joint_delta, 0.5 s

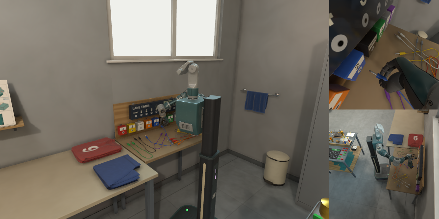R joints 99 50 -124 96 -113 76 -13, 571 -310 877, 37 14 -92, -25 -94 -25, 10, tips 16 37 123, 24 61 125, 6 61 124, -10 43 56, -22 42 51. Torso joints 706. Base. Camera -601 1145 1556, 59 -76 -26, -79 -61 0

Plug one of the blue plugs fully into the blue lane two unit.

R493504499497490484495490t501511497i499493498m500494498r499500500l500500500 B500500500
